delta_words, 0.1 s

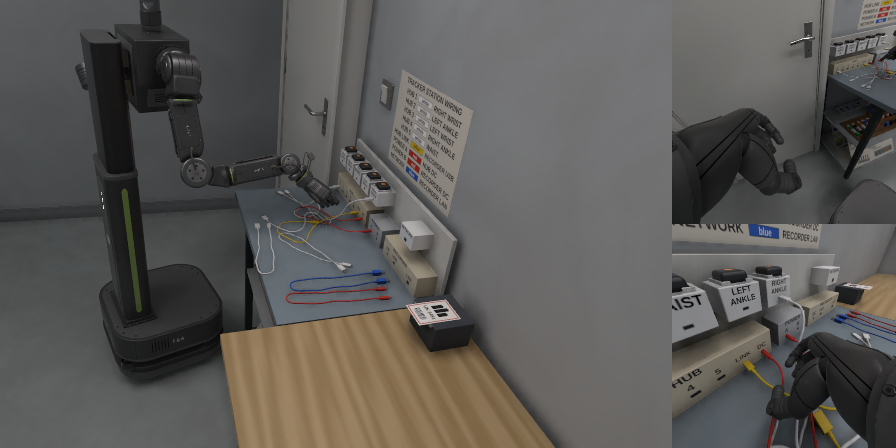R 63 772 1506, 47 77 43, 67 0 -74, 17, tips 14 19 90, 14 60 91, 5 37 63, -8 33 55, -18 33 50. L -551 663 2071, 16 85 -50, -95 0 -31, 15, tips 14 -20 90, 14 -58 91, 6 -37 62, -8 -34 56, -18 -33 50. Base. Camera 843, 5 49 87, 100 -10 0

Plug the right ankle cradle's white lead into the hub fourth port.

R left 42 up 12 near 9 tipnear 2 ccw 23 tipleft 2t500500500i500500500m500500500r500500500l500500500 L right 0 tipaway 0t500500500i500499501m500500499r500500500l500500500 B500500500
